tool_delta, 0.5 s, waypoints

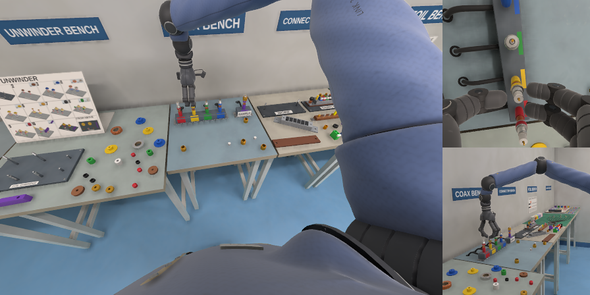R -156 450 690, 0 100 -7, 1 -7 -100, 24, tips 0 -24 159, 15 23 160, -15 23 160. Base. Camera 565, 0 77 64, 100 0 0

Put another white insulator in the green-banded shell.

R563564495502500500500t500501500i500501500m500500500
